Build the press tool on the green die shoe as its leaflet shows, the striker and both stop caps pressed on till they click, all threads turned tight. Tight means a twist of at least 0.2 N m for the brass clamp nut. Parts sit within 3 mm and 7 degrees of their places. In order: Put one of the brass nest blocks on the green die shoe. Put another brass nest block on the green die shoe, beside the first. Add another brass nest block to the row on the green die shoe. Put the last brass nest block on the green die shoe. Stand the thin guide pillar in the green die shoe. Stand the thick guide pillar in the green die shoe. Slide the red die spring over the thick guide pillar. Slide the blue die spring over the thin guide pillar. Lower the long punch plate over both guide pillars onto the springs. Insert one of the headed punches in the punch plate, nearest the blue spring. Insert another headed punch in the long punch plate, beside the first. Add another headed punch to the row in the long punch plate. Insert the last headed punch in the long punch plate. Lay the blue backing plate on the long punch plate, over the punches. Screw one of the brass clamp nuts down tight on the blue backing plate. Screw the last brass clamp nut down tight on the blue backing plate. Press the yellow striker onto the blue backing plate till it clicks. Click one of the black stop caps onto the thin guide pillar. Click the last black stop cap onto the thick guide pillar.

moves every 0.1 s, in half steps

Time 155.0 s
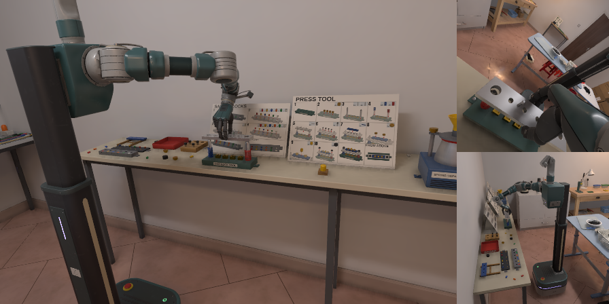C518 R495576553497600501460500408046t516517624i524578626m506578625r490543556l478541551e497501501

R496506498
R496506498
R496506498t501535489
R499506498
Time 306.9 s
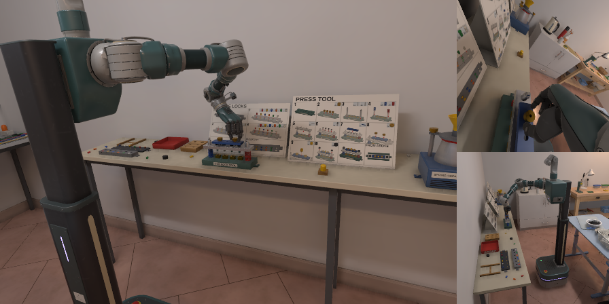C518 R504578547500600500573500432019t515523624i515571625m506543574r490540566l479539560e506494494

R497500500500378500500
R497498500500378500500
R497498500500378500500
R496498501500380500500e536498406
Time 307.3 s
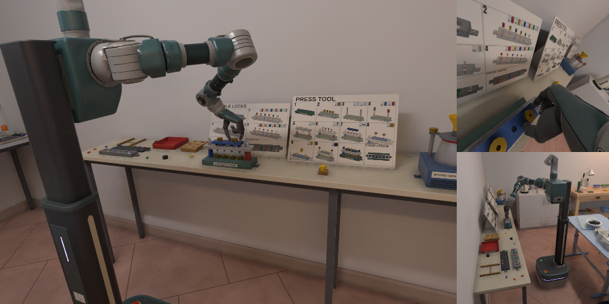C518 R504578548500600500599500511019t515523624i515571625m506543574r490540566l479539560e512488481

R496500498500408500500
R498498497502454499500
hold
R497500502
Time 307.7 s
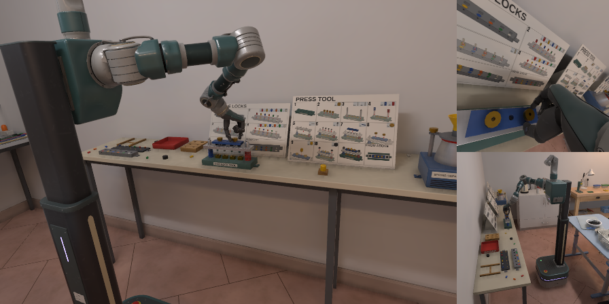C518 R503577547501600500587499550019t515523624i515571625m506543574r490540566l479539560e516488471

hold
R499500498500506500500t500502501i500496500
R497498500500522500500t500504501i500495500
R497498502500534500500t500504500i500494500
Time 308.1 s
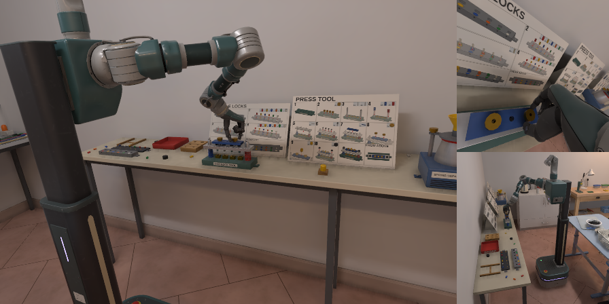C518 R504578548500600500589499545016t515525625i515569626m506543574r490540566l479539560e516489472

R495498504500526500500t500506500i500494500
R497498500500512500500t500506500i500494500
R498498497500504500500t500500499i500494500
R499500496500506500500t501504499i501495499
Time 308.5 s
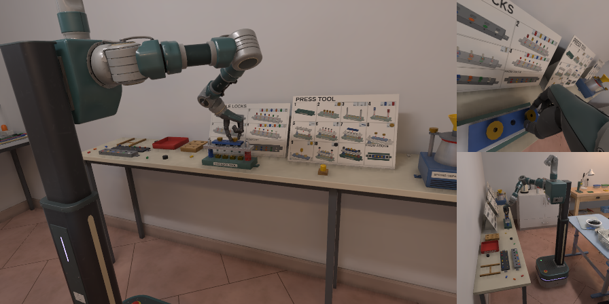C518 R503578548500600500594500534011t515528625i515564626m506543574r490540566l479539560e515489475

R499500498500516500500t501510497i502489496m500500498r500501498l500501498
R497500500500528500500t501517495i502485494m500500497r500500497l501500497
R496498498500548500500t501517495r500500497l501500497
R496498498500570500500t502517495i502485495m500500497r500500497l501500497
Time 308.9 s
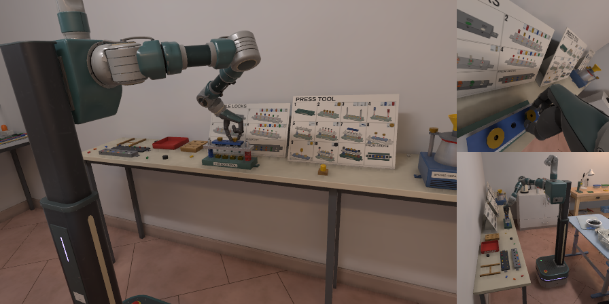C518 R504578548500600500598500520009t515529624i515563625m506544572r490540564l479539557e513491479

R499498498502594499500m500500497r500500497
R499498498502612499500m500500497r500500497l500500498
R496498498500622500500m500500497r500500497l500500498
R496498498500624500500
